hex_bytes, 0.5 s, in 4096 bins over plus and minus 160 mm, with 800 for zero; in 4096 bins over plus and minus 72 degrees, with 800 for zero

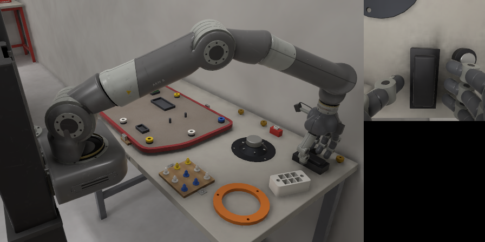R 426 609 862, -3 99 11, 81 -4 59, 63, tips 0 -44 176, 30 42 178, 0 42 178, -30 41 178. Base. Camera 1516, -1 48 87, 100 2 0

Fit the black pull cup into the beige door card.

7EE7F98AF800800800B3E80085780180079D80180079D801800797801800800800
